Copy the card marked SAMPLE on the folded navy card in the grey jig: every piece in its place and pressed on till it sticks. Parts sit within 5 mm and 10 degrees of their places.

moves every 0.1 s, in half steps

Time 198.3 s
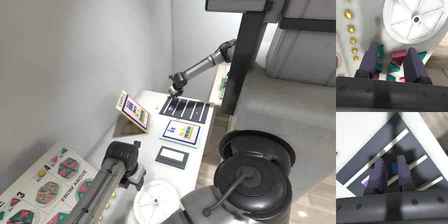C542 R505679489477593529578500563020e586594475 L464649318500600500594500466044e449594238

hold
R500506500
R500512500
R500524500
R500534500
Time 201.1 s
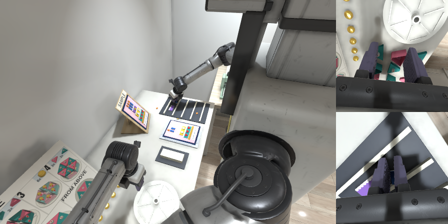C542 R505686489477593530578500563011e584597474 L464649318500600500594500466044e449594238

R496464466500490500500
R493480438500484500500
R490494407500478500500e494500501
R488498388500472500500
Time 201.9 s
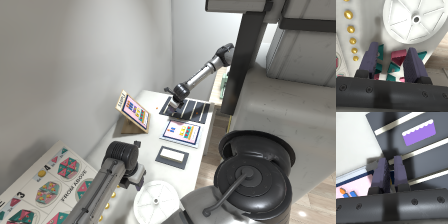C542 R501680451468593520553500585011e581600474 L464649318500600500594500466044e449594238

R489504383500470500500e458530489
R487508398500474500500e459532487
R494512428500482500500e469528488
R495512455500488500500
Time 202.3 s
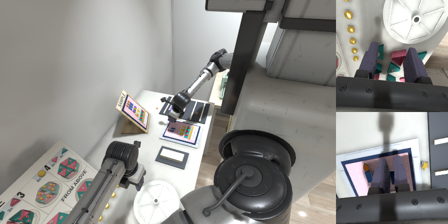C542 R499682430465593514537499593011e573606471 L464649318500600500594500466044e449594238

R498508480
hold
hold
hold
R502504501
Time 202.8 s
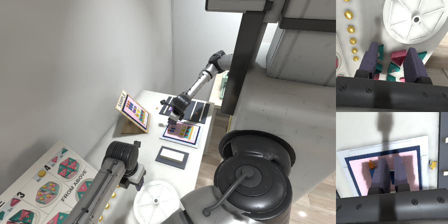C542 R499683428465593513535500594011e572607471 L464649318500600500594500466044e449594238

R502508501
R500514500
R498518499
R500518500
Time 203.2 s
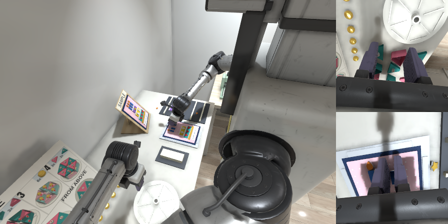C542 R499685428465593513535500594011e571609470 L464649318500600500594500466044e449594238

R500512500
hold
R500502500
hold
hold
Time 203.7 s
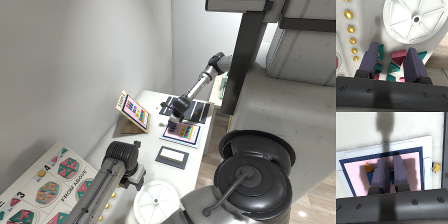C542 R499687428465593513535500594011e571609470 L464649318500600500594500466044e449594238

R500500500498500499514
R500500500498500499505
hold
hold
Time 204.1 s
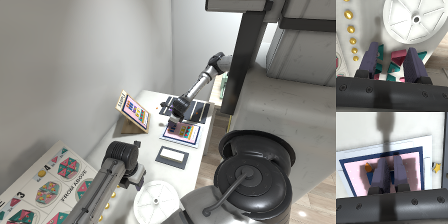C542 R499687428465593513535500594013e571609470 L464649318500600500594500466044e449594238

hold
hold
hold
hold
R500492500
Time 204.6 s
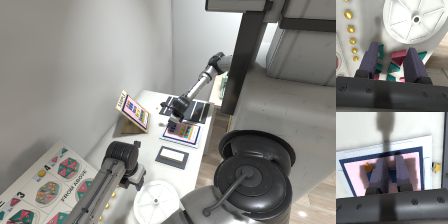C542 R499687428465593513535500594016e571609470 L464649318500600500594500466044e449594238

R500486500
R500486500
R501494498500500500484
R504498498
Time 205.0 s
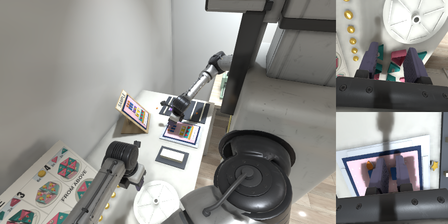C542 R499685428465593513535500594015e572608470 L464649318500600500594500466044e449594238

R504500498
R504500498
R504500498
R504500498
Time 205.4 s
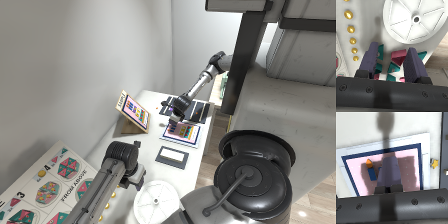C542 R500685427465593513535500594000e572608470 L464649318500600500594500466044e449594238

R504504498
R501510498
R500514500
R500514500
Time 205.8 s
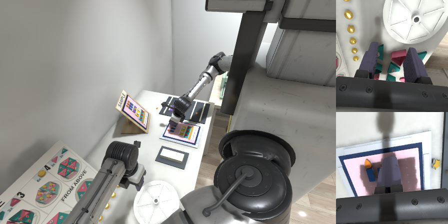C542 R500687427465593513535500594000e572609470 L464649318500600500594500466044e449594238

R500512500
hold
hold
hold
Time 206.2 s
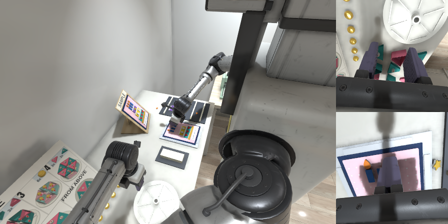C542 R500687427465593513535500594000e572610470 L464649318500600500594500466044e449594238

hold
R500496500
R502484501
R501468508498500499500
R501462521496500492540
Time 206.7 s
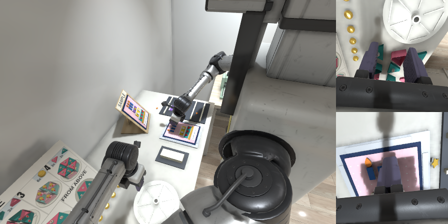C542 R500684428466593512535500594000e573608471 L464649318500600500594500466044e449594238

R502474545493500479540
R503488567489500468540e493456515
R507496587484500459540
R508496599482500452540
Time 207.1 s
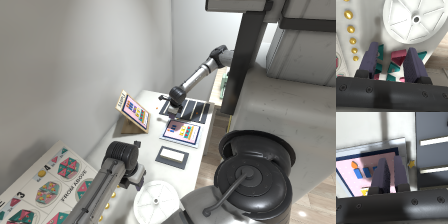C542 R501681440485599506534500594016e573600474 L464649318500600500594500466044e449594238

R508498602482500449540
R507496600480500451540
R506494595484500453536
R506494585485500457500
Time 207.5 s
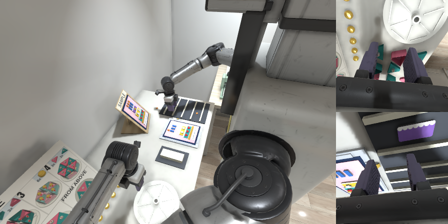C542 R503680461519598493535500594052e566597474 L464649318500600500594500466044e449594238

R505496561489500468500
R506498538492500481500
R502500517498500490500
R501500506
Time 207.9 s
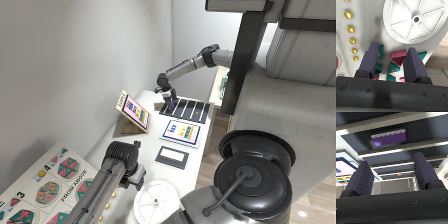C542 R504679470535593486535501594070e560598472 L464649318500600500594500466044e449594238

hold
hold
R501506498
R503514497
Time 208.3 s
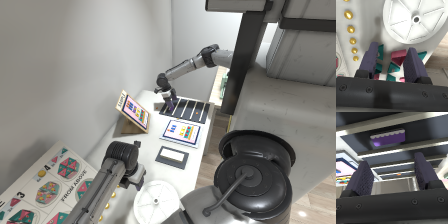C542 R504680470535593487535500594070e560599472 L464649318500600500594500466044e449594238

R503524497
R501532498
R500538500
R502538501e486516492
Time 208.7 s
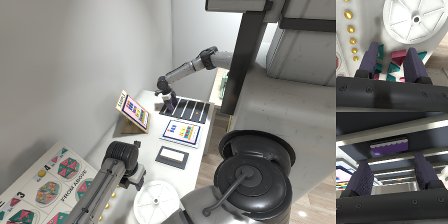C542 R504686470535593487535500594070e558602471 L464649318500600500594500466044e449594238

R502528501e489508494
R500518500
hold
hold
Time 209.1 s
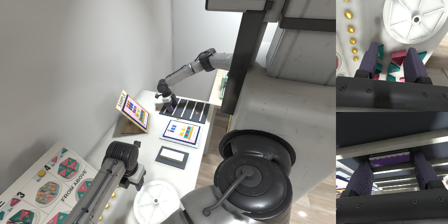C542 R504690470535593487535500594070e557603470 L464649318500600500594500466044e449594238

hold
R500500500500500500460
R500500500500500500460
R500500500500500500460
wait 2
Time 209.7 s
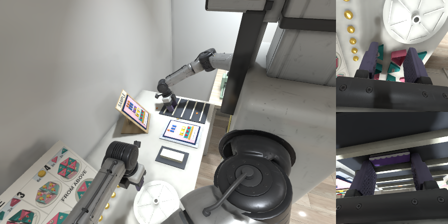C542 R504690470535593487535500594056e557603470 L464649318500600500594500466044e449594238

R500500500500500500460
R500500500500500500490
R500500500500500500490
R500500500500500500490
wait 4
R500490500
R500480500
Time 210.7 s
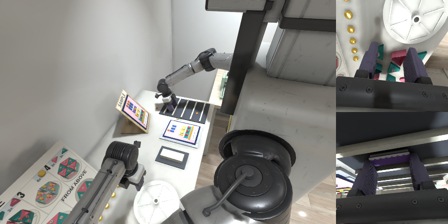C542 R504689470535593487535500594055e557603470 L464649318500600500594500466044e449594238

R501464498
R501456493
R503462474
R508478452
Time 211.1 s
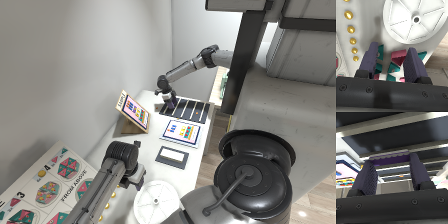C542 R505681467535593487535500594055e560599472 L464649318500600500594500466044e449594238

R513492423
R516498403
R518500389e500504500
R519500384e493508497
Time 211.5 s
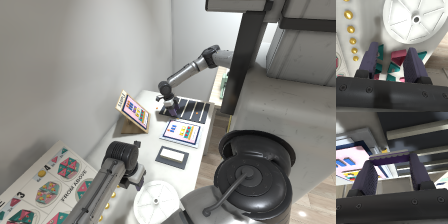C542 R508681446535593488535499594055e562600472 L464649318500600500594500466044e449594238

R517498383e485512493
R519500384
R517506396
R515510412
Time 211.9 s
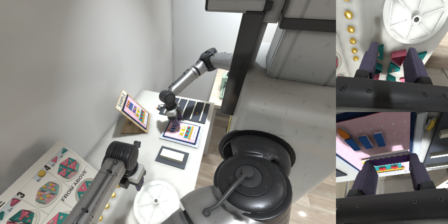C542 R511681424535593487535500594055e558603470 L464649318500600500594500466044e449594238

R510512436
R506510461
R503506484
hold
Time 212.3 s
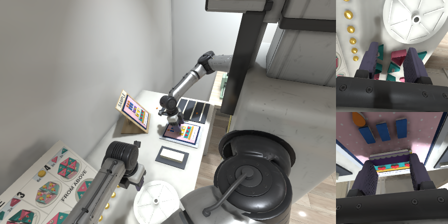C542 R513683417535593487535500594055e556606468 L464649318500600500594500466044e449594238

hold
R500504500
R500510500
R500518500
R500522500
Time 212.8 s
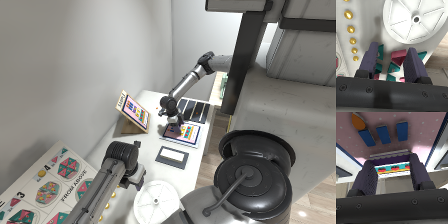C542 R513685417535593487535500594055e555607468 L464649318500600500594500466044e449594238

R500522500
R500518500
R500512500
R499506502
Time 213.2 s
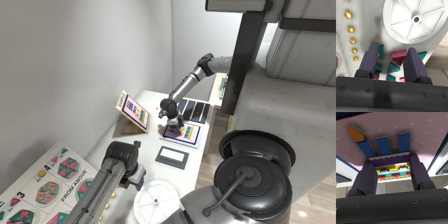C542 R513688417535593487535500594055e555609467 L464649318500600500594500466044e449594238

R500504500
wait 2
R500504500500500500515
R500504500500500500505
hold
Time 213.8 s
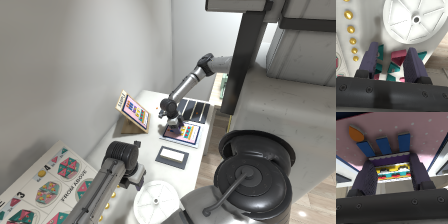C542 R513689417535593487535500594057e555609467 L464649318500600500594500466044e449594238

hold
hold
hold
hold
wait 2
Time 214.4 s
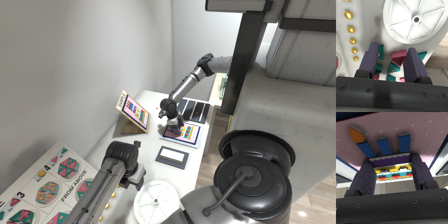C542 R512689417535593487535500594060e555609467 L464649318500600500594500466044e449594238

R502492501
R502478501
R497464507500496500500
R488460518499490502466
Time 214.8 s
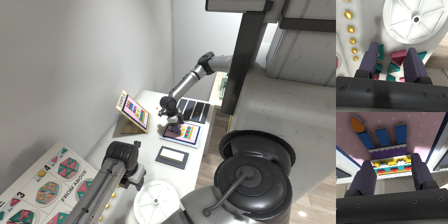C542 R512684418535593488533500594060e556607468 L464649318500600500594500466044e449594238

R473470543497480503500e497472510
R459486570496470505500e489474507
R445498594497460507500e482476503
R436500608498452509500
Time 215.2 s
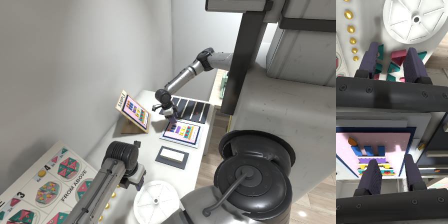C542 R503681433533594493510504599036e554602469 L464649318500600500594500466044e449594238

R433500613500450510500
R430500616498448512500
R429502614498448512500
R430500613500448513500
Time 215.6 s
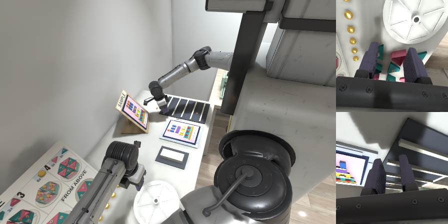C542 R489681457527596503474504596026e549600469 L464649318500600500594500466044e449594238

R435502607501452511500
R441504596502458510500
R455504572502468510500e472496490
R471502543502480507500
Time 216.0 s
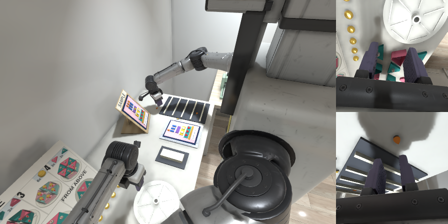C542 R478681474519598510449501586026e543600466 L464649318500600500594500466044e449594238

R487502523502490504500
R495502506
hold
hold
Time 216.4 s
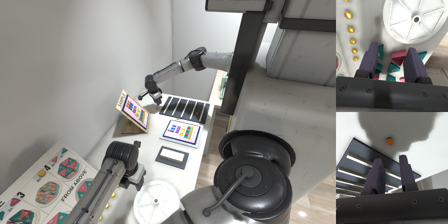C542 R477682476518598511447500585026e542599466 L464649318500600500594500466044e449594238

R500502500500494500500
R499504502500488500500
R497510500500482500500
R497516500502480501500
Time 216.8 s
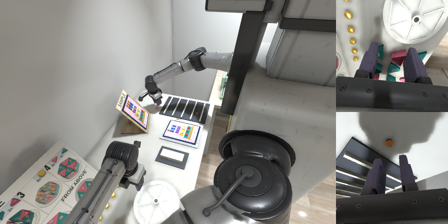C542 R477683476517598512439500579026e542600466 L464649318500600500594500466044e449594238

R500526500502484501500
R502534501500490500500
R500536500
R498532499500498500500
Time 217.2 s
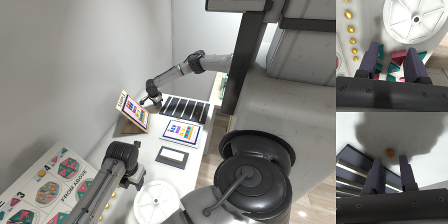C542 R477690476516598514434500575026e541603464 L464649318500600500594500466044e449594238

R498524499
R500514500
R500506500
hold
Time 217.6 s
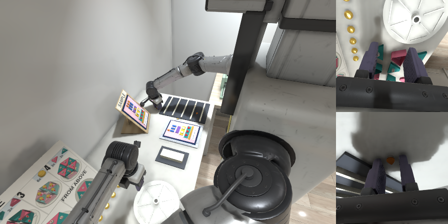C542 R477692476516598514434500575026e540605463 L464649318500600500594500466044e449594238

hold
R500500500500500500474
hold
hold
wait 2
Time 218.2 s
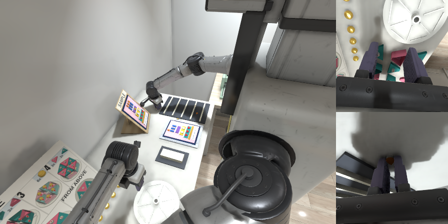C542 R477692476516598514434500575011e540605463 L464649318500600500594500466044e449594238

hold
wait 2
R500490500
R500476500
R500458500
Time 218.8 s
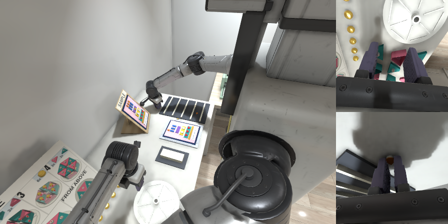C542 R477690476516598514434500575011e540604463 L464649318500600500594500466044e449594238

R501448498500496500500
R507456485500480500500
R514474470500460500500e523474519
R521490448498432499500e529478518
